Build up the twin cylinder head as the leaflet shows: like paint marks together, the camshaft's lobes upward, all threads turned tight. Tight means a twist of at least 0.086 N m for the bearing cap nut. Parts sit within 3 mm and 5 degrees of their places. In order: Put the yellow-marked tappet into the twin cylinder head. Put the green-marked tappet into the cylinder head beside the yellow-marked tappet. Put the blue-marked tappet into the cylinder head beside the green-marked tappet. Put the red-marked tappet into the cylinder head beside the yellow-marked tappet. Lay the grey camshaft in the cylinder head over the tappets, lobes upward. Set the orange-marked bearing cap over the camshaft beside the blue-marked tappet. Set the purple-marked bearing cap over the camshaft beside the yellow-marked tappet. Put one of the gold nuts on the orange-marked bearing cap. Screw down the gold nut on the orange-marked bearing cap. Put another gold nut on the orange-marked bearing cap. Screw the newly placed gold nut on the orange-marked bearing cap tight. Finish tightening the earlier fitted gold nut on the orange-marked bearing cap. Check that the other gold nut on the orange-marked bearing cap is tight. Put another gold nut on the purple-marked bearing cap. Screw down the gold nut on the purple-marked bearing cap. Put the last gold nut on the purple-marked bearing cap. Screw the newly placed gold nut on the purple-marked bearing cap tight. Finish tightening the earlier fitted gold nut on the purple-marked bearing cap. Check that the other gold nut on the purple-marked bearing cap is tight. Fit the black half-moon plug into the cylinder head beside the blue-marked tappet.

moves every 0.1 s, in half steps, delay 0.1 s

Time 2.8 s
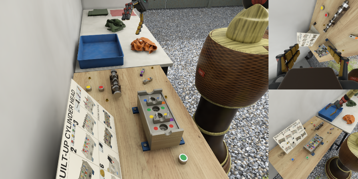C539 R500576472470560426550576542110e580455488

R440508482573450546473
R439508480571446542500
R436506480570440541481
R436508480566434536500
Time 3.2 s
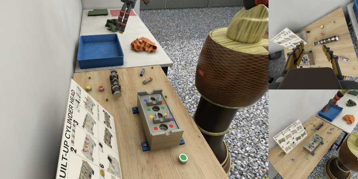C539 R485579468467584457495544590072e581450474

R430506479561428530487
R426508477552420524500
R425512475545414517496
R425514475540410510500
